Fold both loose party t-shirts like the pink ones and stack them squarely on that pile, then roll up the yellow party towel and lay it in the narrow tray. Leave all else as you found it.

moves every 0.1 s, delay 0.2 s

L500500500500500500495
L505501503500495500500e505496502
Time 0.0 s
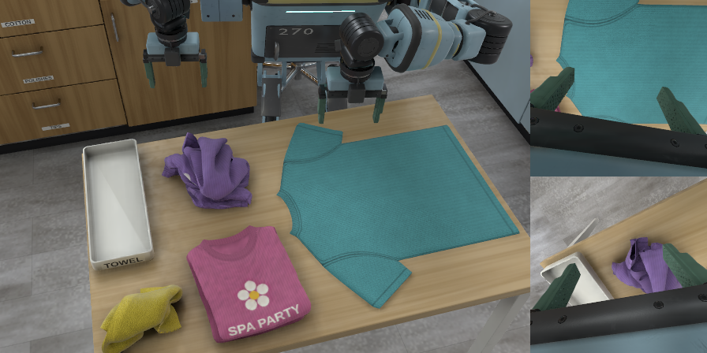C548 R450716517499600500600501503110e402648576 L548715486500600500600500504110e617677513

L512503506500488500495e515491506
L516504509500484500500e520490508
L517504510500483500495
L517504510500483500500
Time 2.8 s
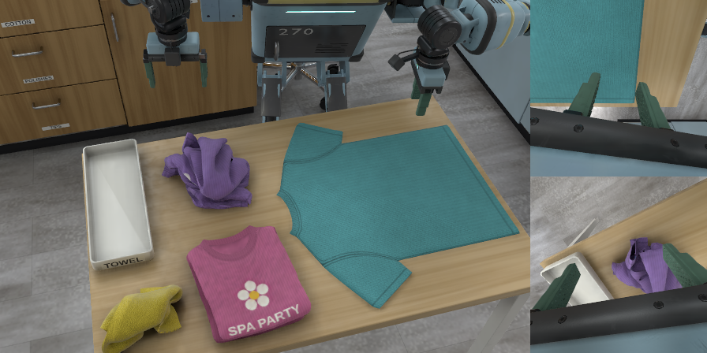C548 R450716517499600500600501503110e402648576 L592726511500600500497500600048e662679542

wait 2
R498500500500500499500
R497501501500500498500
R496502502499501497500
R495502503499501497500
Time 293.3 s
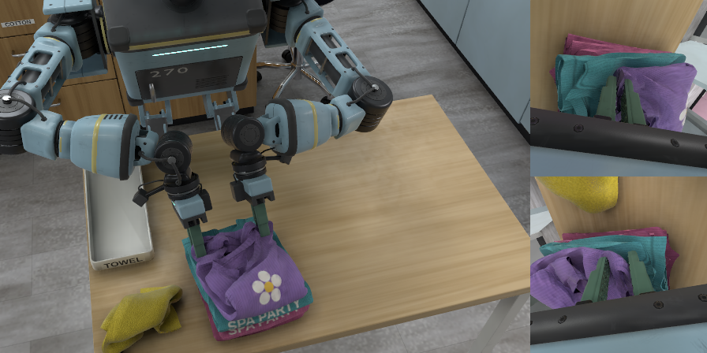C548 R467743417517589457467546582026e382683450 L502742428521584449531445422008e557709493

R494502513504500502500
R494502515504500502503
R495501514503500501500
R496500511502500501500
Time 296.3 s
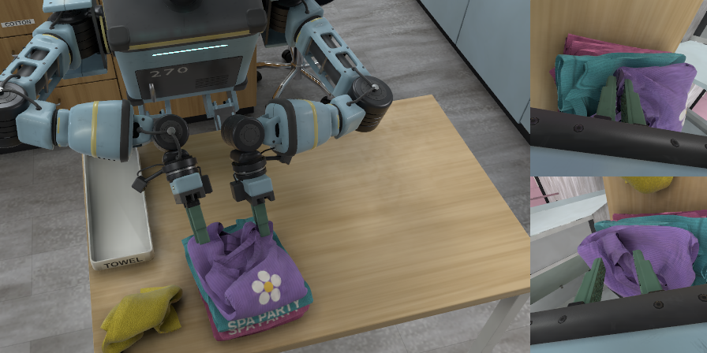C548 R471727412528564429476577560038e379679451 L502742428521584449531445422008e557709493

R506512488
R507513487
R507513487
R507513487
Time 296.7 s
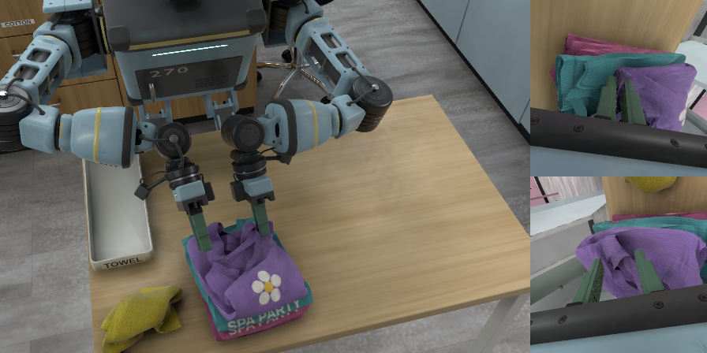C548 R473731408528564429476576560041e382683450 L502742428521584449531445422008e557709493

R506512488
R504509490
R502505494
R501502498
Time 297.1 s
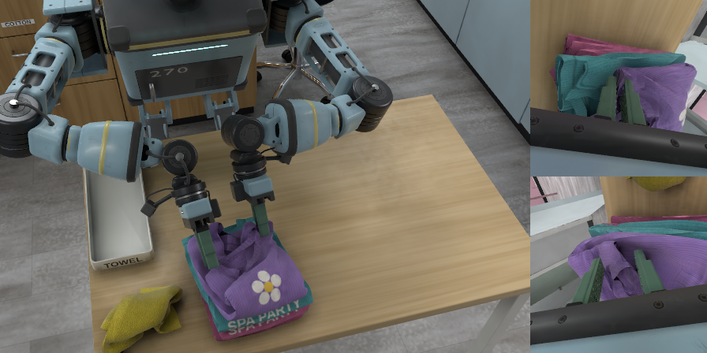C548 R475737402528565429476576560041e385686449 L502742428521584449531445422008e557709493

hold
hold
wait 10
R500500500500500500493
hold
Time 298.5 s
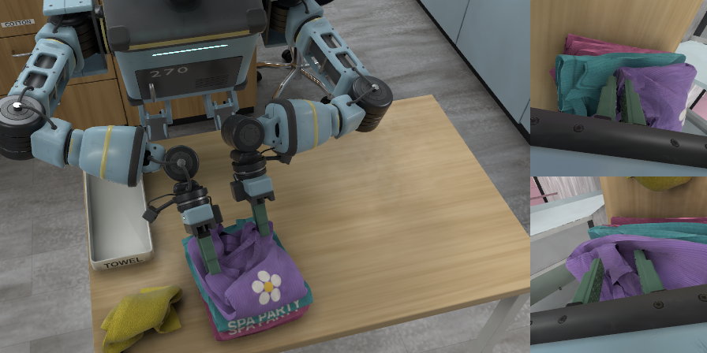C548 R476738401528564429476576560041e385686449 L502742428521584449531445422008e557709493

hold
hold
R500500500500500500491
hold
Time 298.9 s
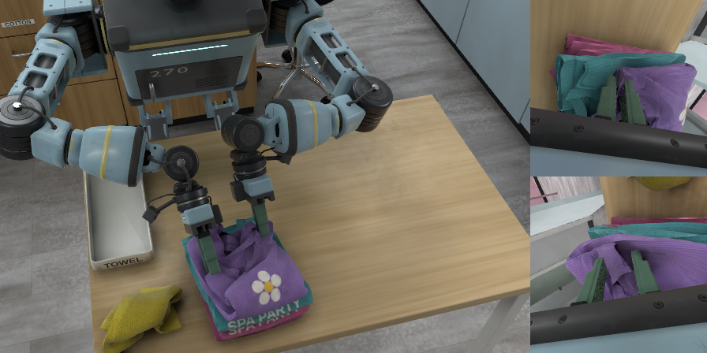C548 R476737401528564429476576560034e385686449 L502742428521584449531445422008e557709493

hold
hold
R500500499500500500492
hold
hold
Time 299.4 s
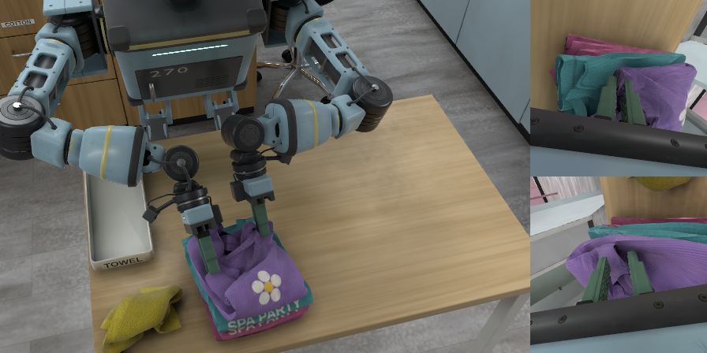C548 R476737401528564429476576560017e385686449 L502742428521584449531445422008e557709493

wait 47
R501500500500500500491
hold
R500500500
R499500500500500500503
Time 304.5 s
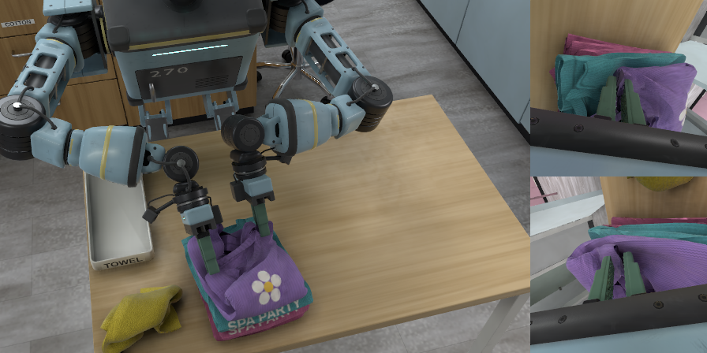C548 R476737401528564429476576560006e386687449 L502742428521584449531445422008e557709493

R500500500500500500495
hold
hold
hold
